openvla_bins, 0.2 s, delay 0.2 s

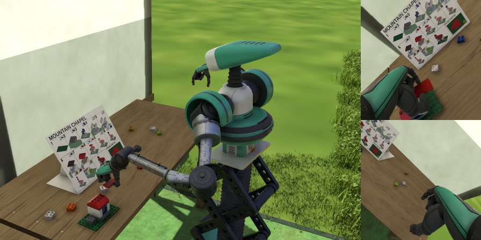R 122 -215 2097, -3 90 43, -97 -13 21, 49, tips 15 3 124, 15 91 125, 7 44 74, -10 40 66, -22 39 59. L -300 278 1505, -3 90 44, 84 26 -48, 16, tips 17 -26 106, 17 -68 108, 6 -45 63, -10 -43 56, -22 -42 51. Base. Camera 1798, 3 -90 -43

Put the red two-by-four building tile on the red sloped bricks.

128 128 128 128 128 128 130 128 128 128 128 128 128 128 128 128 128 128 128 128 128 128 118 142 117 129 123 125 2 128 128 128 128 128 128 128 128 128 128 128 128 128 128 128 128 128 128
